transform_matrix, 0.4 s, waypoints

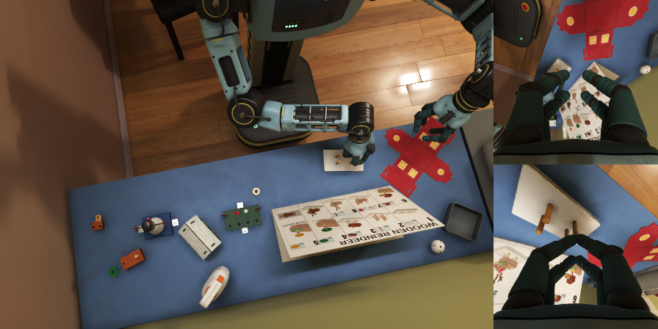R 461 126 808, 30 20 -93, -49 87 3, 0, tips 18 -5 131, 19 7 132, -19 6 131, -19 -6 131. L 448 266 968, 16 -22 -96, 86 51 3, 17, tips 18 17 131, 19 -16 131, -19 -17 131, -19 16 131. Base. Camera 607 -270 1869, -18 4 -98, 20 98 0
right matrix: -0.818 -0.488 0.303 0.461 -0.446 0.872 0.202 0.126 -0.363 0.030 -0.931 0.808; gripper: 0.000; thumb: 0.018 -0.005 0.131; index: 0.019 0.007 0.132; middle: -0.019 0.006 0.131; ring: -0.019 -0.006 0.131
left matrix: -0.489 0.857 0.163 0.448 0.828 0.515 -0.221 0.266 -0.273 0.027 -0.962 0.968; gripper: 0.017; thumb: 0.018 0.017 0.131; index: 0.019 -0.016 0.131; middle: -0.019 -0.017 0.131; ring: -0.019 0.016 0.131
base: 0.000 0.000 0.000

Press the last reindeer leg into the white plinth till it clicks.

right matrix: -0.819 -0.487 0.302 0.463 -0.447 0.873 0.194 0.126 -0.358 0.024 -0.933 0.810; thumb: 0.019 0.001 0.129; index: 0.019 -0.005 0.127; middle: -0.019 -0.003 0.128; ring: -0.019 0.002 0.128
left matrix: -0.498 0.851 0.168 0.450 0.821 0.525 -0.224 0.267 -0.278 0.027 -0.960 0.968; ring: -0.019 0.017 0.131
